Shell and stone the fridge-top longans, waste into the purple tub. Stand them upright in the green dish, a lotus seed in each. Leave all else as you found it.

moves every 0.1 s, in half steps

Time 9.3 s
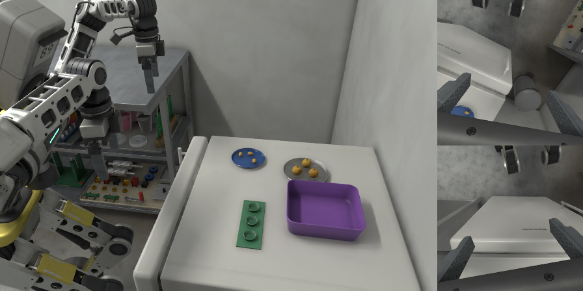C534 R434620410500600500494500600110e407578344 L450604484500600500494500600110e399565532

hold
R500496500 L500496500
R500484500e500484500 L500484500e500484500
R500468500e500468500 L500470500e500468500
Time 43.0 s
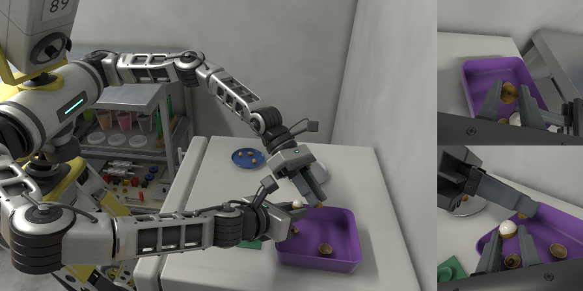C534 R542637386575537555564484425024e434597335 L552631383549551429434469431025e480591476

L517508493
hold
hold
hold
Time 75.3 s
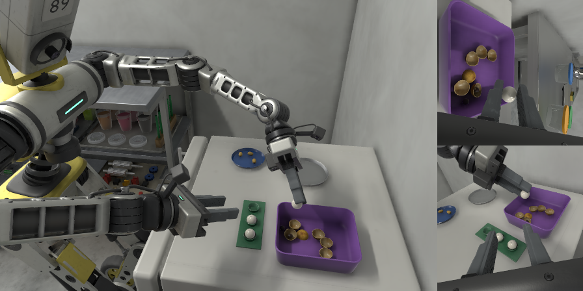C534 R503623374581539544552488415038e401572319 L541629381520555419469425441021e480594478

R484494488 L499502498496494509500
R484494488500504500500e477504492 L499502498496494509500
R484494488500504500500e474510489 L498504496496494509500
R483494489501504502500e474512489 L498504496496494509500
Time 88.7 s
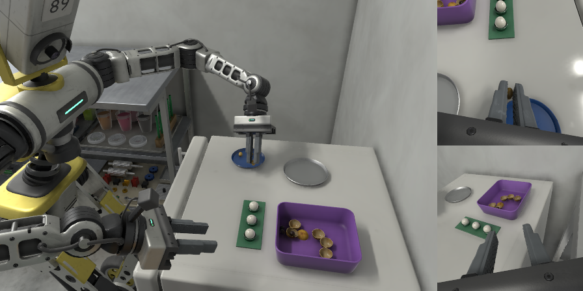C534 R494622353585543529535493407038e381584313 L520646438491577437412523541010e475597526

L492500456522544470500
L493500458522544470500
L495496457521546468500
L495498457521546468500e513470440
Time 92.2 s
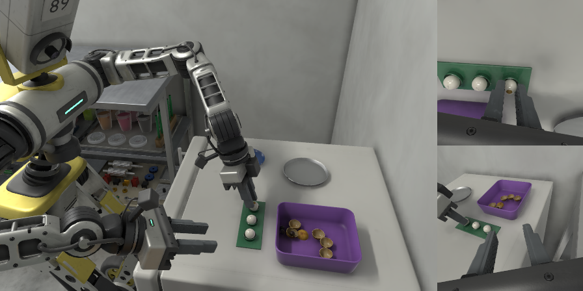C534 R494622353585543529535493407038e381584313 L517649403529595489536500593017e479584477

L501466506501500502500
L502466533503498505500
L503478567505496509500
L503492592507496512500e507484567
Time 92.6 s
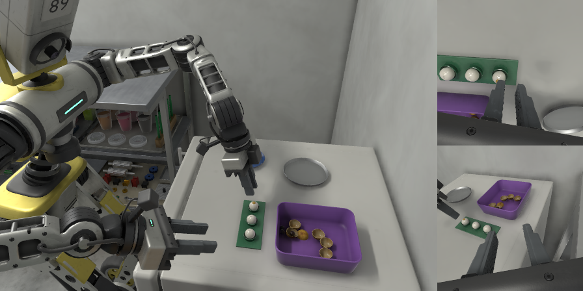C534 R494622353585543529536493407038e381584313 L518643411526596491535499594017e479580483

L502504604509496516500e504488573
L503508605509496516500
L504508607510494515500
L503506608510494515500
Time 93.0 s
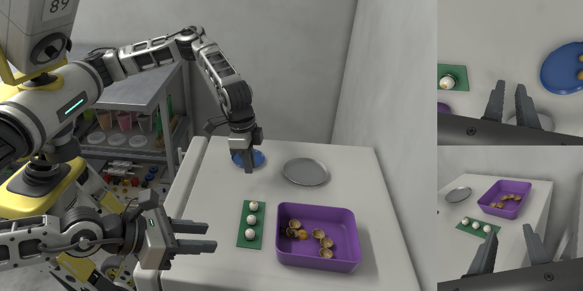C534 R494622353585543529536493407038e381584313 L518644433515599498532497595017e480579499

L502506606510496515500
L504506598509496516500
L503506585508496514500
L502506565508496510500
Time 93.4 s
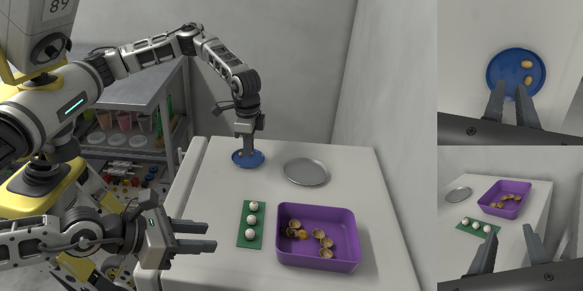C534 R494622353585543529536493407038e381584313 L519645454504600504529495596017e478580512

L501504543506498506500
L501502522
hold
hold
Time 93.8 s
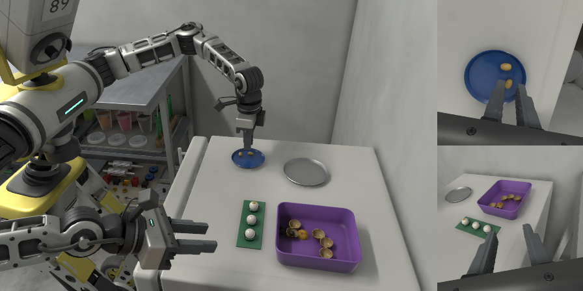C534 R494622353585543529535493407038e381584313 L519646460502600507528493596017e477581515

hold
L500510500
L500522500
L500528500
L500526500
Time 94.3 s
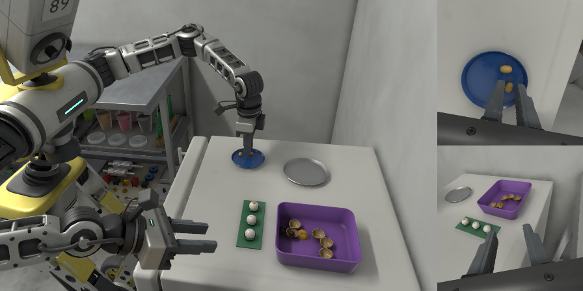C534 R494622353585543529535493407038e381584313 L519650460502600507528493596017e478583515

L501522502
L501516502
hold
L500502500
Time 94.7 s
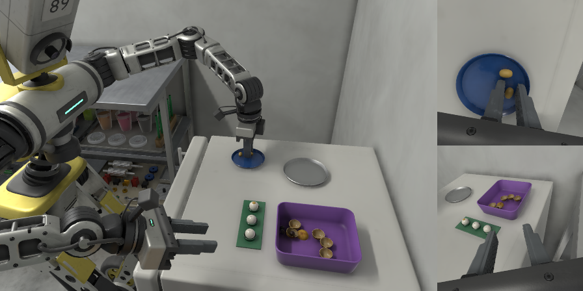C534 R494622353585543529535493407038e381584313 L519653461502600507528493596017e478584515

hold
hold
L500500500500500500497
L500500500500500500496
L500500500500500500497
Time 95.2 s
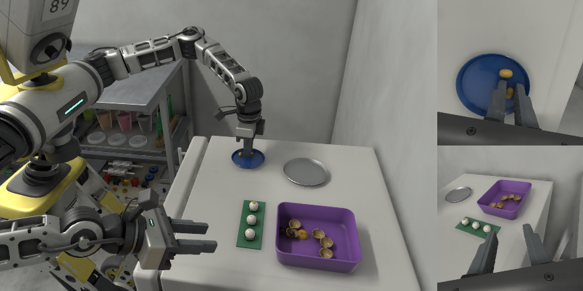C534 R494622353585543529535493407038e381584313 L519653461502600507528493596011e478584515

hold
L500500500500500500497
hold
hold
hold
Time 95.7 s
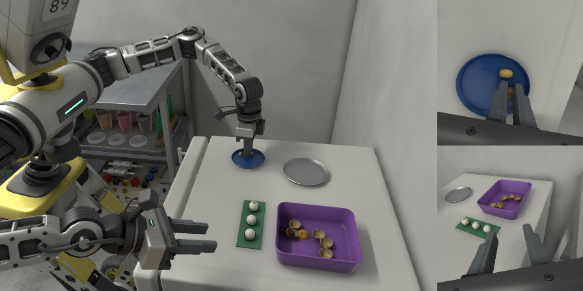C534 R494622353585543529536493407038e381584313 L519653461502600507528493596009e478584515

L498480496498500501500
L498462492497496504496e497478495
L497462474492484511508
L495474453487472521500
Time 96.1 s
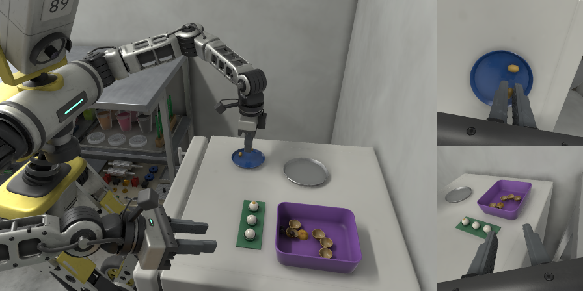C534 R494622353585543529535493407038e381584313 L519647457496600502521499598008e478582513

L491484439482464530500
L489484431480460534500
L491484425478458535500
L492486424478458535500
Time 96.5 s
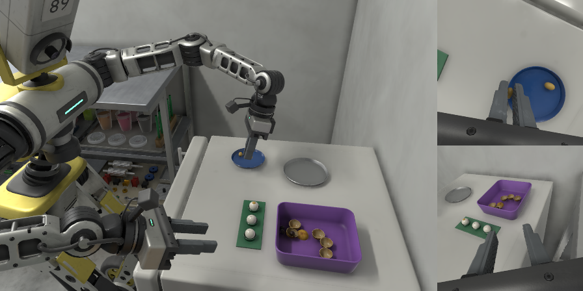C534 R494622353585543529535493407038e381584313 L517643442473595483489515598009e481586504

L492490424478456535500
L492492424477456533500
L495492425477456533500
L495492425476458536500
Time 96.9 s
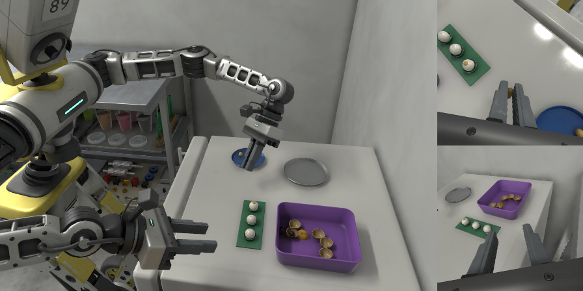C534 R494622353585543529535493407038e381584313 L515641425460581457454523586009e482593496

L497492424476458536500
L498492426478456535500
L501494427479456532500
L500496425477458533500e497530499
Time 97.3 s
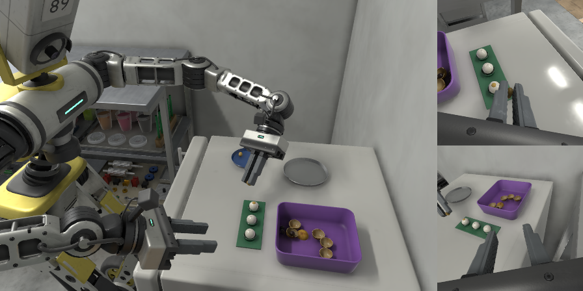C534 R494622353585543529535493407038e381584313 L515640409459561432424519562009e482600493

L501498424478458535500
L503502427478458535500
L504504436481460531500
L503504448482466526500
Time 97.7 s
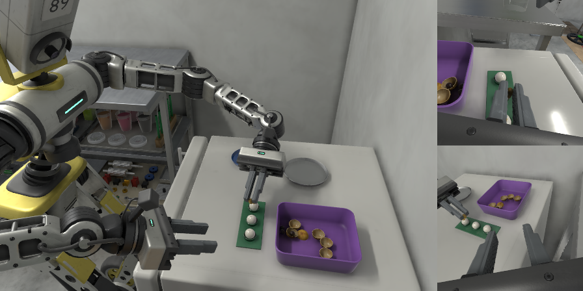C534 R494622353585543529535493407038e381584313 L515640394470540413406505535009e481608492

L503510464487476518500
L500516479494486510500
L500510491
hold
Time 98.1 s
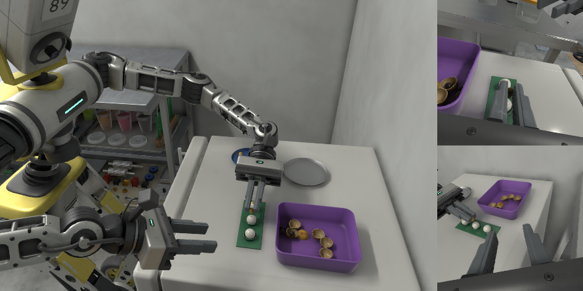C534 R494622353585543529536493407038e381584313 L516642390476534409403500526009e480612492

hold
L500510500
L500518500
L500520500
L502516499
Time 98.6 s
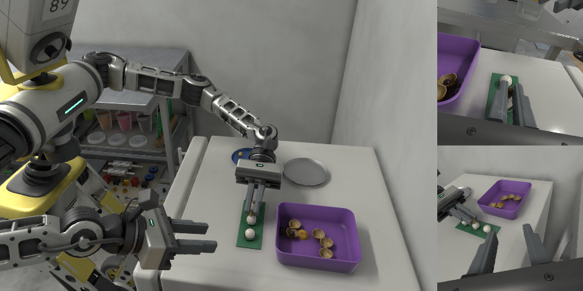C534 R494622353585543529535493407038e381584313 L516645390475535409403500526009e480614491

L500510500498500501500
hold
hold
hold
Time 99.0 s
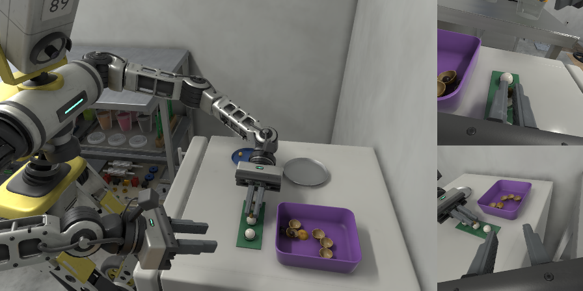C534 R494622353585543529536493407038e381584313 L516647390475534409403500526009e480615491

L500500500500500500510
L500500500500500500508
hold
hold
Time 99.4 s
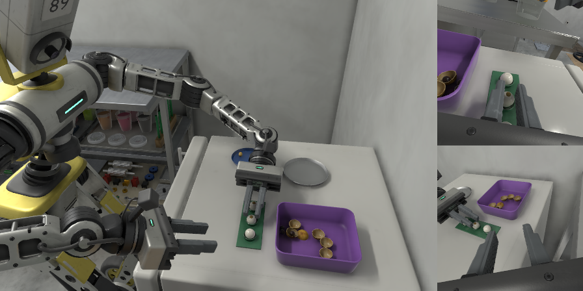C534 R494622353585543529536493407038e381584313 L516647390475534409403500526017e480615491

hold
hold
L501482502
L500466509502500499500
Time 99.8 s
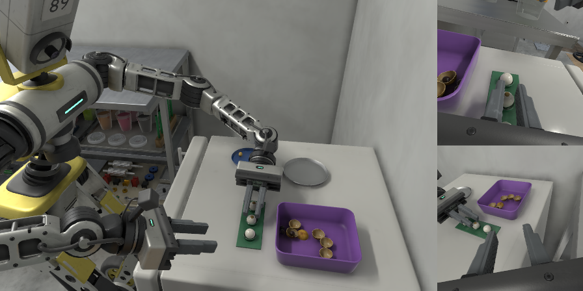C534 R494622353585543529535493407038e381584313 L516645390475534409404500526017e480614491

L499468539508494498500
L497484573512490498500e504462589
L497496598515488498500
L495506608518486499500
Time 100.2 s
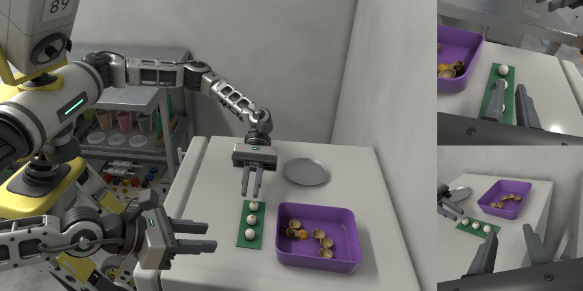C534 R494622353585543529536493407038e381585313 L515641404482541411402500520017e480607508

L496510612520484498500
L496512612520486498500
L496512612520486498500
L496512612521486500500e461464579
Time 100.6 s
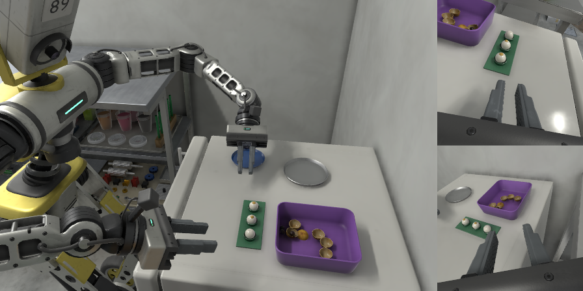C534 R494622353585543529536493407038e381584313 L514643428493554416400499508017e473600529

L496512612521486500500e456462570
L497512611520486498500
L496510605518488499500
L497508593518488499500
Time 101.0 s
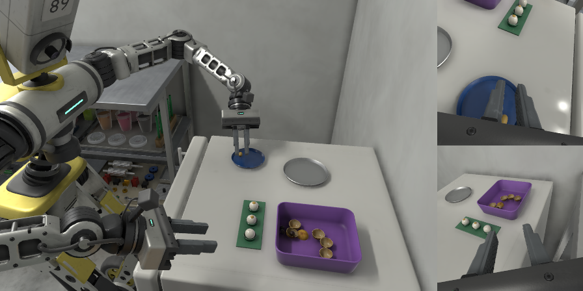C534 R494622353585543529536493407038e381584313 L513646452502565424400499497017e463594544

L497506570513490499500
L498506547509494500500
L499504523
hold
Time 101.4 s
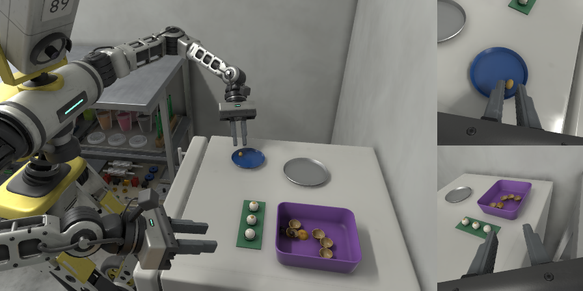C534 R494622353585543529536493407038e381584313 L513647463506570429400500492017e458593549

hold
L502506492500508504500
L503514485501516511500
L502518478501514511500
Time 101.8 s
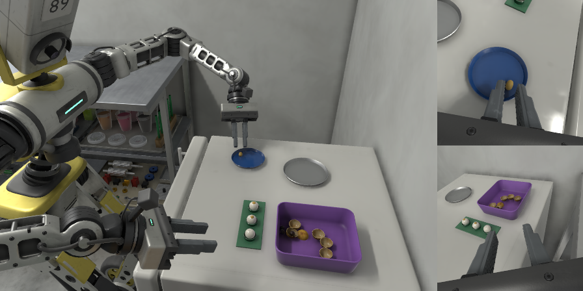C534 R494622353585543529535493407038e381584313 L513648462499571429400496498017e461593546

L499518478499510507500
L498514483
L500512488
hold
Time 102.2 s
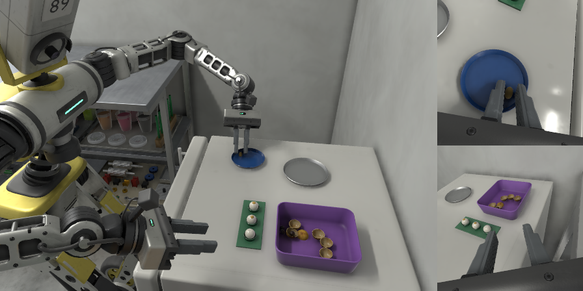C534 R494622353585543529535493407038e381584313 L513651458494570429400493502017e464595543

hold
hold
L500500500500500500497
L500500500500500500496
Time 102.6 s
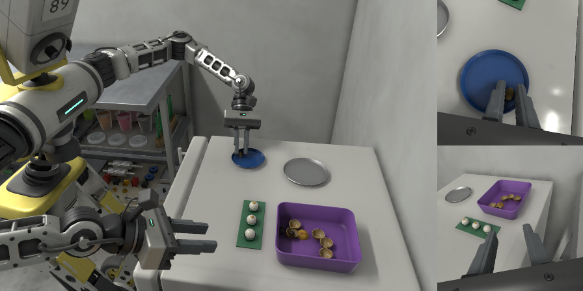C534 R494622353585543529535493407038e381584313 L513652458494571429400493502014e464595543

L500500500500500500497
hold
L500500500500500500497
hold
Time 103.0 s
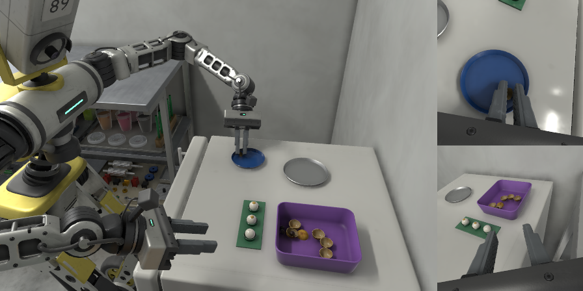C534 R494622353585543529535493407038e381584313 L513652458494570429400493502010e464595543

hold
hold
L499480498501502497500
L498462492502506495500
L499464478503518485500
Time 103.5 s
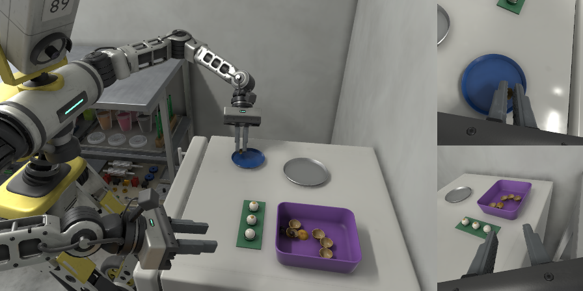C534 R494622353585543529536493407038e381584313 L513648457494571430400495504009e464594543

L499480462505530477500e520480473
L498486451508540468500
L497486445509544463500
L498488442508546461500
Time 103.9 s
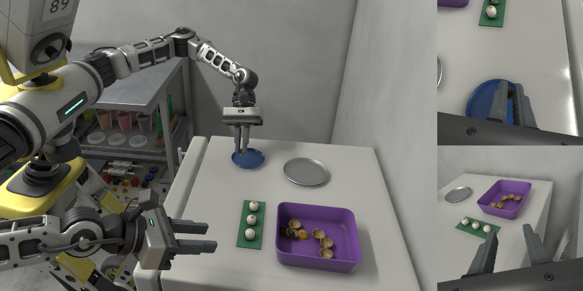C534 R494622353585543529535493407038e381584313 L513644447492576436406516531009e469590535

L499490441508548461500
L499494441511546462500
L499496441511546462500
L500496443508546461500
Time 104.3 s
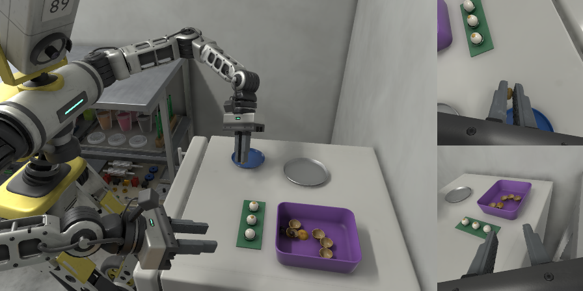C534 R494622353585543529535493407038e381584313 L513642435493583445431536562009e475587524

L500496443508546461500
L500498443508546461500
L500498443508546461500e516484441
L502498442509546463500e511482441
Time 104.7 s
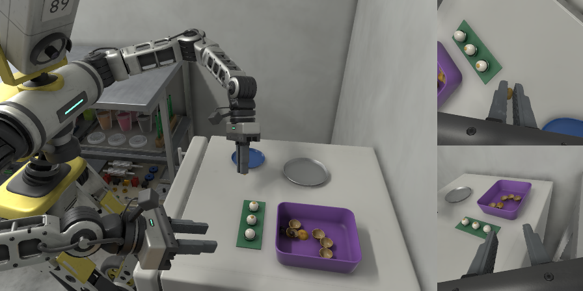C534 R494622353585543529535493407038e381584313 L513642422500587451469546583009e479585512

L502498442509548463500
L502498442508548461500
L501496440508546461500
L501498440508546461500
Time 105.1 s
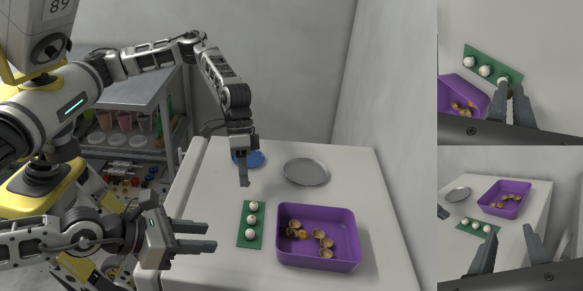C534 R494622353585543529535493407038e381584313 L513641409509589456513543589009e481583500

L501500440508546461500
L502502442508546461500
L501504440508546461500
L501506440509546463500
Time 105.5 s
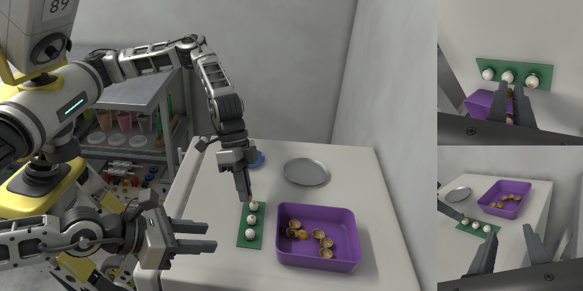C534 R494622353585543529535493407038e381584313 L513642396519588457554527580009e481583488

L501506440509546463500
L501506444507542464500
L501506452506536469500
L502512467505524479500
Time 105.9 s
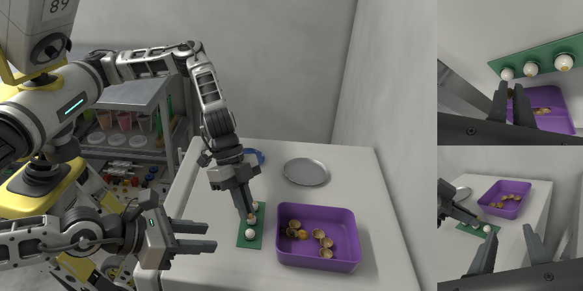C534 R494622353585543529535493407038e381584313 L514643385528585455580505560009e479584478

L501516481502514487500
L501510493
L499504498
L500500500500500500500
hold
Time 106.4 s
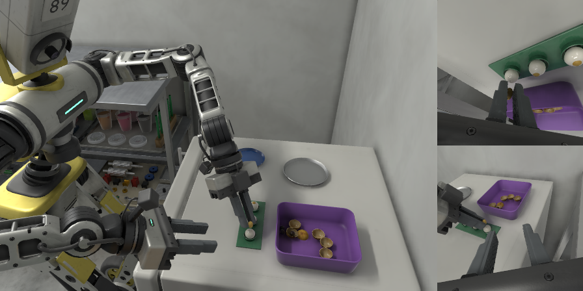C534 R494622353585543529536493407038e381584313 L514645382530584454584500554009e479585476

hold
L500508500
L500518500
L500520500
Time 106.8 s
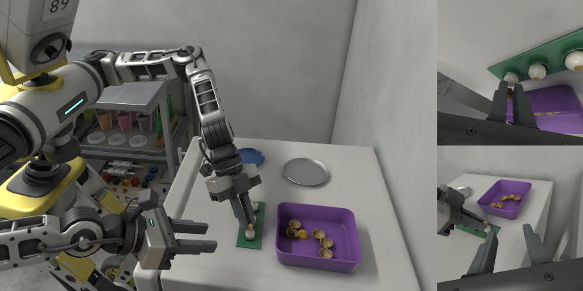C534 R494622353585543529535493407038e381584313 L514647382530584454584500554009e479586475

L500516500
hold
hold
hold
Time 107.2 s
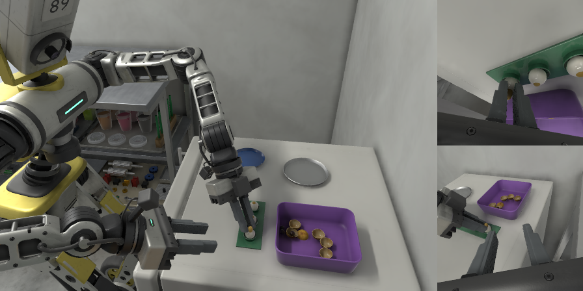C534 R494622353585543529535493407038e381584313 L514649382530584454584500554009e479587475

L500502500501500502508
hold
L500500500500500500500
hold
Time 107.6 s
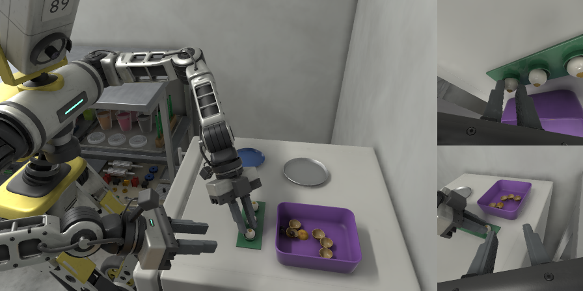C534 R494622353585543529535493407038e381584313 L514649382529584454584500554017e479588475

hold
hold
L500484500500500500513e497482499
L497464504e497472504
L490442510
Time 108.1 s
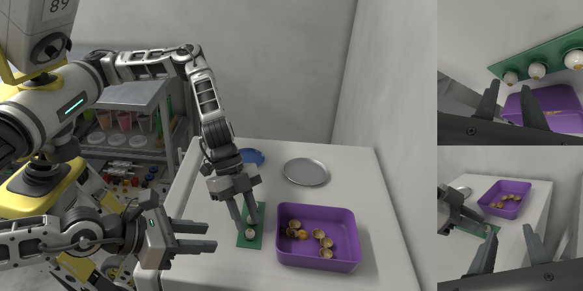C534 R494622353585543529535493407038e381584313 L514645382530584454584500554030e479584475

L481430520
L473424529
L466428534
L470442533
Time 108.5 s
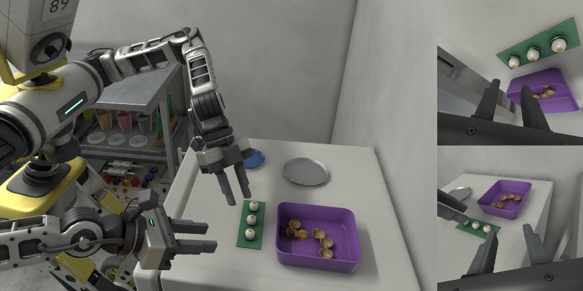C534 R494622353585543529536493407038e381584313 L508630388530584454584500554030e478575483

L479456523
L488476511
hold
hold
